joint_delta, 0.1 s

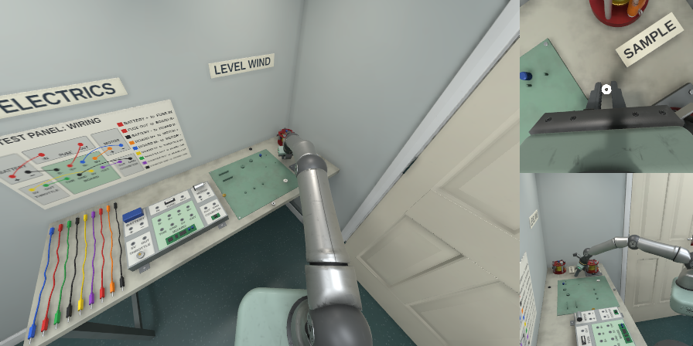R joints -1 73 0 43 4 36 -8, 858 28 12, 47 6 -88, 12 -99 0, 16. Torso joints 530. Head 2 45. Camera 14 153 719, 70 3 -71, 4 -100 0

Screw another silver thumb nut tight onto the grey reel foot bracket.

R500495500502500502500484
